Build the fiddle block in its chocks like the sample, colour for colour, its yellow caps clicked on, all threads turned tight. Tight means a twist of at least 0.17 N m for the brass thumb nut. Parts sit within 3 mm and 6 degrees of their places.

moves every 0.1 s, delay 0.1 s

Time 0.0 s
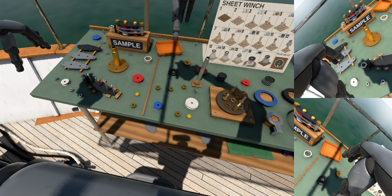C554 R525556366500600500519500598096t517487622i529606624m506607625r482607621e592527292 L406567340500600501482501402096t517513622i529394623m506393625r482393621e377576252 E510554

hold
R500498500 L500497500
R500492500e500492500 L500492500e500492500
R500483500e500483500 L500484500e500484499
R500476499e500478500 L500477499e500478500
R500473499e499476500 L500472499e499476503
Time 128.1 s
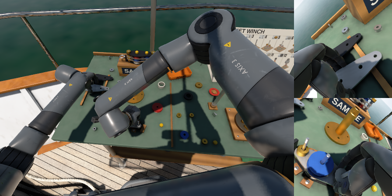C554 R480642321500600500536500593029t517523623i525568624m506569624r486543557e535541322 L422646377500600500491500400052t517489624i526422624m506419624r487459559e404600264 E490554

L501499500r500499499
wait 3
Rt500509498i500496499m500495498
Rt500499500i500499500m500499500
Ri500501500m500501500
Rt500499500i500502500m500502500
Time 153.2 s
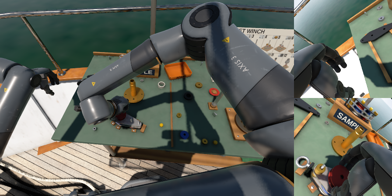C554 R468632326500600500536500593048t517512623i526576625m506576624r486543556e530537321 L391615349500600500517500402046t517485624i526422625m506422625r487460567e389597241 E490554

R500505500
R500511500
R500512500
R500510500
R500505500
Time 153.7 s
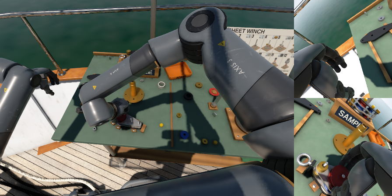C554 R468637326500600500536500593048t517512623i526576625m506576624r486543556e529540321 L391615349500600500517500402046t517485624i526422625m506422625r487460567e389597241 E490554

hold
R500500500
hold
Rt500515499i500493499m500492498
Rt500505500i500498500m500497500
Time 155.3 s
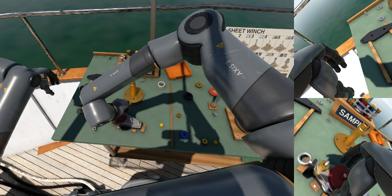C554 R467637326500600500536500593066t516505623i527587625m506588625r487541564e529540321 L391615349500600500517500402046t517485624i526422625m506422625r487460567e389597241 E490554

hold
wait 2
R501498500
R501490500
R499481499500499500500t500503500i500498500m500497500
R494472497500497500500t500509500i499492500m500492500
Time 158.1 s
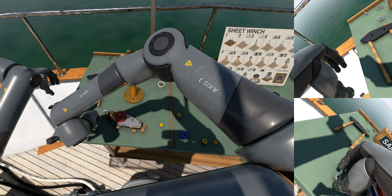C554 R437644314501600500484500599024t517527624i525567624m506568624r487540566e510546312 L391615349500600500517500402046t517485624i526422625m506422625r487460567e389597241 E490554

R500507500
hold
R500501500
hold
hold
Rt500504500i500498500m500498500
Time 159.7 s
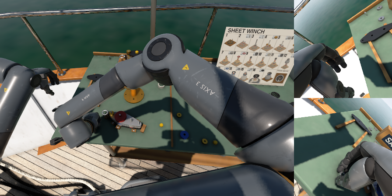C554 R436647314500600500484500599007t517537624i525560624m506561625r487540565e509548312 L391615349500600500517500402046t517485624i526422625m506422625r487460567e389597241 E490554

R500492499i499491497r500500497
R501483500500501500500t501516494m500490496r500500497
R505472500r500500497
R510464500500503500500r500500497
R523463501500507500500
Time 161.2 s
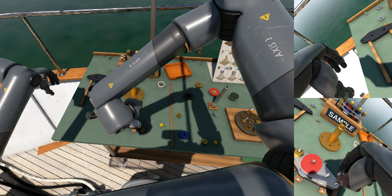C554 R485622316500600500531500595006t518538623i525560624m506561624r487542557e542525321 L391615349500600500517500402046t517485624i526422625m506422625r487460567e389597241 E490554

R513513500500504500500
R504511500
hold
R499500500500500499500
hold
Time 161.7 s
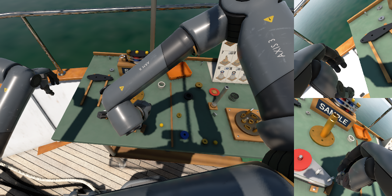C554 R491625316500600500536500593006t518538623i525560624m506561624r487542557e546526322 L392615349500600500517500402046t517485624i526422625m506422625r487460567e390597241 E490554

hold
R496506500t500515494r500501499
R493513501
R495513501
R499508501
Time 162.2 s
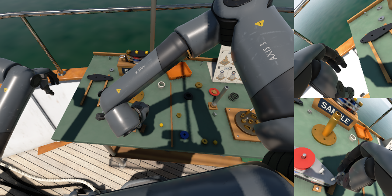C554 R489629316501600500536500593006t517538623i525559624m506561624r486543556e543529322 L392615349500600500517500402046t517485624i526422625m506422625r487460567e390597241 E490554

R501505501500500501500
R501505500
hold
hold
hold
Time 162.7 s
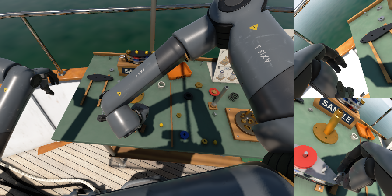C554 R489631316500600500536500593006t517537623i525559624m506560624r486543556e543531322 L391615349500600500517500402046t517485624i526422625m506422625r487460567e389597242 E490554

R500507500
R500513500
R500514500
R500512500
hold
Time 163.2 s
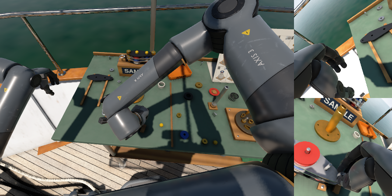C554 R489636316500600500536500593006t517537623i525559624m506560624r486543556e541533323 L391615349500600500517500402046t517485624i526422625m506422625r487460567e389597241 E490554

R501502500
hold
hold
Rt501512496i500494498m500493497
Rt500504499i500498499m500497499
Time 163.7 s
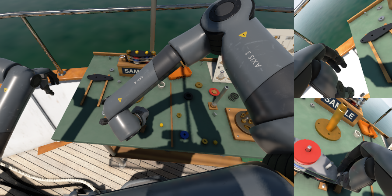C554 R489637316500600500536500593006t517537623i525559624m506560624r486543556e541535323 L391615349500600500517500402046t517485624i526422625m506422625r487460567e389597242 E490554

Rt500499500i500501500m500501500
Rt500499500i500501500
Rt500499500i500502500m500502500
Rt500498500i500502500m500503500
Rt500493500i501506500m500506500r500499502
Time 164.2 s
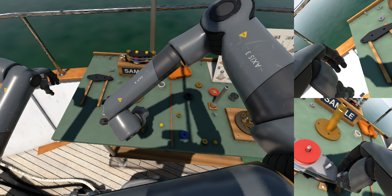C554 R489637316500600500536500593011t517534624i525561624m506563625r486543556e541535323 L391615349500600500517500402046t517485624i526422625m506422625r487460567e389597241 E490554

Rt500489500i501510500m500509500r500499505
Rt500491500i501507500m500505500r500499505
Rr500499505
Rr500499505
Rr500499504
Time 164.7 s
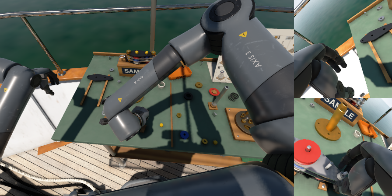C554 R489637316500600500536500593030t516524624i526570624m506570625r487541564e541535323 L391615349500600500517500402046t517485624i526422625m506422625r487460567e389597241 E490554

Rr500499503
hold
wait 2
R500498500 L502500500
R500490500 L511500499500503500500
R500481500 L523501497500505500500
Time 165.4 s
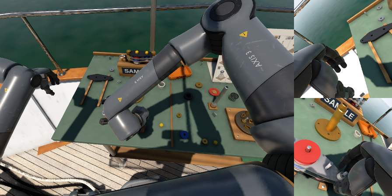C554 R489636316500600500536500593030t516523624i526570624m506570625r487540567e541534323 L392615349500600500517500401046t517485624i526422625m506422625r487460567e390597241 E490554

R501469501 L537502496500508500500
R503461503 L548502495500510500500
R510467516 L554502494500512500500
R519478531500498500500 L556503494499513500500
R525484540 L557504494499513500500
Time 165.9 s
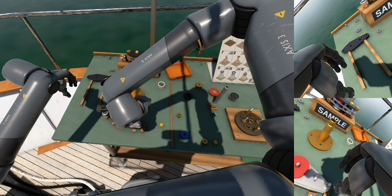C553 R492621321500600500535500594030t516523624i526570624m506570625r487540567e549524321 L415616347500600501499501400046t517485624i526422625m506422625r487460567e392600242 E490554

R526487543500498500500 L557503493500512500500
R526488543500498499500 L556503491500512499500
R526487542500497499500 L555504490500513499500
R526487541500497500500 L555504489499513499500
R526487542 L555504489499512500500
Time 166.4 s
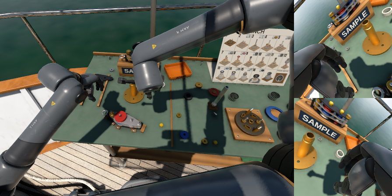C554 R506613344501600500531500595030t516523624i526570624m506570625r487540567e570518316 L445617342500600500476500403046t517485624i526422625m506422625r487460567e397604246 E490554

R527487543500498500500 L556505488500512500500
R526489542500498500500 L555505487500513500500
R524492540501498500500 L554504485500513499500
R521496536501498500500 L553504484500513499500
R514504524 L553505483500513500500
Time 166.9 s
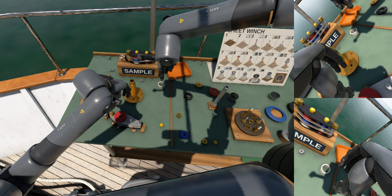C554 R519608366500600500527500596030t516523624i526570624m506570625r487540567e583517310 L474619335500600500454500411046t517485624i526422625m506422625r487460567e405607253 E490554

R508510513500499500500 L553505482500513500500
R503508505 L553505481499512500500
L552505480499512499500
L551506479500512499500
L550508477500512500500
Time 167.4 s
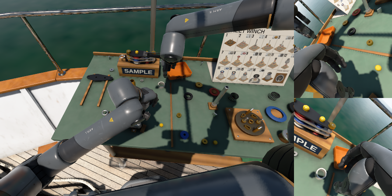C554 R522611371500600499526500597030t516523624i526570624m506570625r487540567e585520310 L503622325500600500435500424046t517485624i526422625m506422625r487460567e417609261 E490554

R500500499 L551510477500513500500
L550513477500513499500
L549514477500512499500e522498511
L548514477500511499500e518491520
L545513478500511500500e520491519
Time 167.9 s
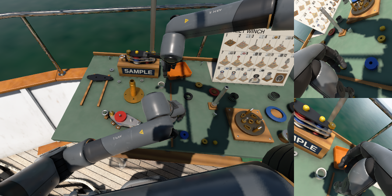C554 R522611371500600500526500597030t516523624i526570624m506570625r487540567e585520310 L530628313500600500419500441046t517485624i526422625m506422625r487460567e430610268 E490554

L540514480500510500500e522496511
L525517487500506499500
L509519495
L500512499500501499500
L498504500
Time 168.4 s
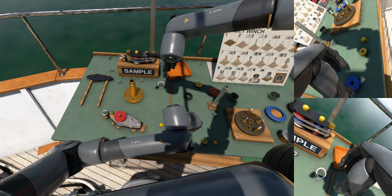C554 R522611371500600500526500597030t516523624i526570624m506570625r487540567e585520310 L545636306500600501413500451046t517485624i526422625m506422625r487460567e438608272 E490554

hold
L500500500
L500501500
L499505499
L498510497
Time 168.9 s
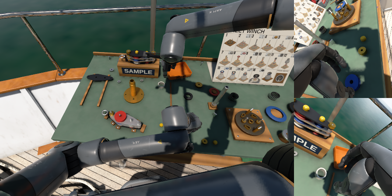C554 R522611371500600500526500597030t516523624i526570624m506570625r487540567e584520310 L545637306500600501413501451046t517485624i526422625m506422625r487460567e437608272 E490554

L499513497
L499514498
L499512499
L500508500499500500500
L500504500
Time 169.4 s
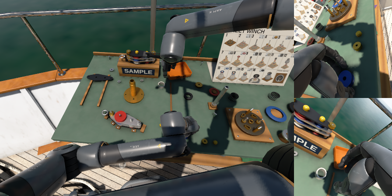C554 R522611371500600500526500597030t516523624i526570624m506570625r487540567e585520310 L544643305500600500413501451046t517485624i526422625m506422625r487460567e436610270 E490554

hold
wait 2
Rt500499500i500502501
Rt500491501i501510502m500493496
Rt500479501i502522502m500479479
Rt501473500i503526500m500477464
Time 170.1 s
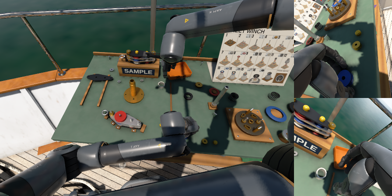C554 R522611371500600500526500597036t516518624i526577626m506565621r487540567e585520310 L545644305500600500413500451046t517485624i526422625m506422625r487460567e437610269 E490554

Rt501475497i502523497m500484460
Rt500483497m500494476
Rm500499488
Rm500500495
hold
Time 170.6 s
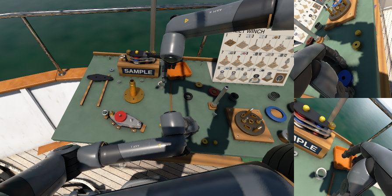C554 R522611371500600500526500597070t517488622i529605624m506544577r487540567e585520310 L544644305500600500413500451046t517485624i526422625m506422625r487460567e437610270 E490554

Lt500495500i500505500m500505500
hold
Lt500495500i500505500m500506500
Lt500496500i500505500m500506500
Lt500496500i500505500m500506500
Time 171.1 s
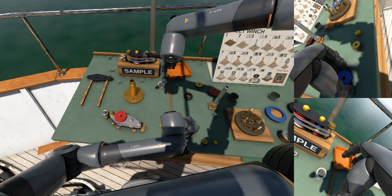C554 R522611371500600500526500597071t517487622i529605624m506544575r487540567e585520310 L544644305500600500413500451036t517480624i526427625m506428625r487460567e437610270 E490554

Lt500501500i500505500m500501500
Li500505500
Lt500498500i500501500m500502499
Lt501490498i500502499m500505498r500500499
Lt501484497i500504499m500508498r500500497
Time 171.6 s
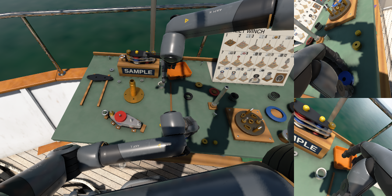C554 R522611371500600500526500597071t517487622i529605624m506544575r487540567e585520310 L544644305500600500413500451033t517480624i525432625m506430625r487460567e437610270 E490554

L500496500t501487498m500506499
L500487500t501487498i500506499m500507498r500500497
L494477501500498500500m500508497r500500497
L483470504500494500500r500500497
L470471507501490500500t501486497r500500497
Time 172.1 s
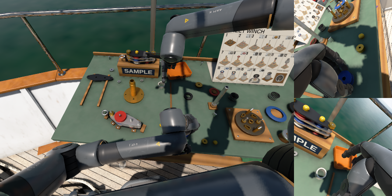C554 R522611371500600500526500597071t517487622i529605624m506544575r487540567e584520310 L542637305500600500414500449030t517478624i525432625m506431625r487460562e436609270 E490554

L459475510501486500500t501485496i499507498m500508497r500500497
L451480511500484500500t501483496i499508498m500509497
L448484512500483501500t501482496m500510497r500499498
L449486512500483501500r500499498
L449487512500483501500
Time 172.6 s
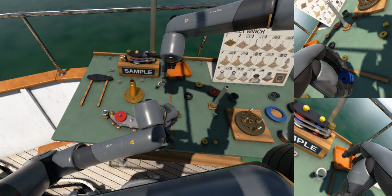C554 R522611371500600500526500597071t517487622i529605624m506544575r487540567e585520310 L519626311500600500431501428030t517478623i525432625m506431625r487459558e423610265 E490554

L448489512500483500500r500499499
L447492513500483500500
L448494513500483501500
L451495512500484501500
L462501509500488501500
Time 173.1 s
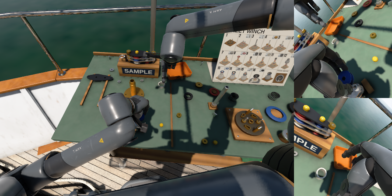C554 R522611371500600500526500597071t517487622i529605624m506544575r487540567e585520310 L491621318500600500456500410030t517478623i525432625m506431625r487458557e409609254 E490554

L479510505500493501500
L492512502
L498507500
hold
hold
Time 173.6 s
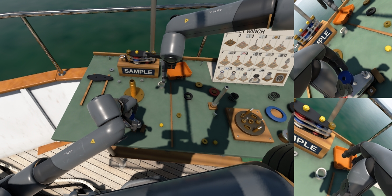C554 R522611371500600500526500597071t517487622i529605624m506544575r487540567e585520310 L482625320500600500465500406029t517478623i525432625m506431625r487458557e404609248 E490554

hold
L501505499
L502510498
L501511499
L499508501
L499506501
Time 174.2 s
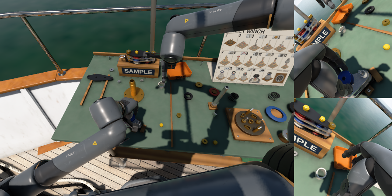C554 R522611371500600500526500597071t517487622i529605624m506544575r487540567e585520310 L482628320500600500465500406029t517478623i525432625m506431625r487458557e404609246 E490554

L500505500500500499500
hold
L500501500
hold
hold
L500506500
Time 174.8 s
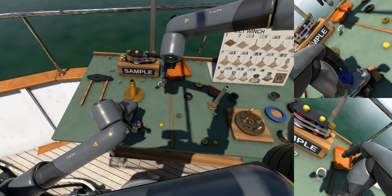C554 R522611371500600500526500597071t517487622i529605624m506544575r487540567e585520310 L482630320500600500465500406030t517478623i525433625m506431625r487458557e404609245 E490554

L500511500
L500512500
L501510500
L501506499
hold
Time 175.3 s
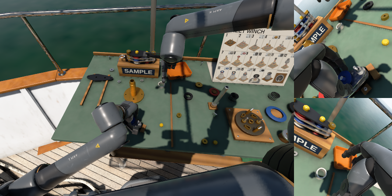C554 R522611371500600500526500597071t517487622i529605624m506544575r487540567e585520310 L483635320500600500465500406029t517478624i525433625m506431625r487458557e404610243 E490554

L500501500
hold
Lt502486497i500506498m500507497r500499500
Lt501495499i500502499m500503499r500499500
Lt500501500i500499500m500499500r500501500
Lt500501500i500499500m500499500r500501500
Lt500501500i500498500m500498500
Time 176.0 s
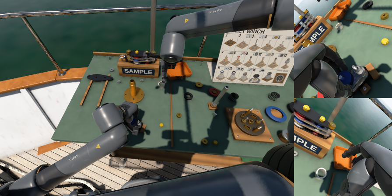C554 R522611371500600500526500597071t517487622i529605624m506544575r487540567e585520310 L483635320500600500465500406032t516480624i525432624m506430625r487458557e404610243 E490554

Lt500502500i500497500m500498500
Lt500505500i501493500m500494500r500500502
Lt500510500i501488500m500489500r500501505
Lt500514500i501485500m500486500r500501505
Li501487500m500488500r500501506
Li501493500r500501505
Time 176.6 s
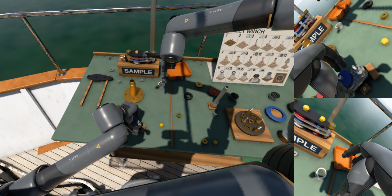C554 R522611371500600500526500597071t517487622i529605624m506544575r487540567e585520310 L483635320500600500465500406055t516490624i527418625m506418625r487459561e404610243 E490554

hold
Lr500500502
hold
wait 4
L500498500
L498491503
